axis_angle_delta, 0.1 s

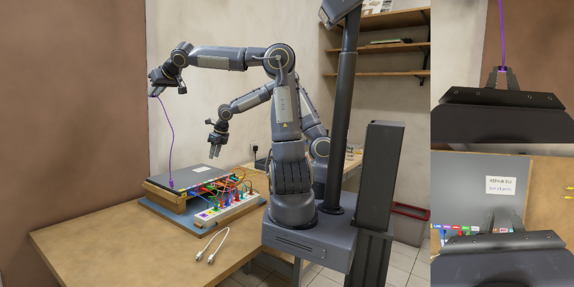R 542 -97 206, 26 -1 -97, -2 -100 0, 36. L 610 225 508, 80 -16 -58, 20 98 0, 19. Base. Camera -185 984 543, 54 -81 -21, -83 -56 2

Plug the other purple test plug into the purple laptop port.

right position: 0.0 0.0 0.0; rotation: 0.03 -0.77 -0.64 0.1
left position: 1.5 -5.9 1.3; rotation: -0.30 0.11 -0.95 1.6; gripper: 0.0
base: 0.0 0.0 0.0
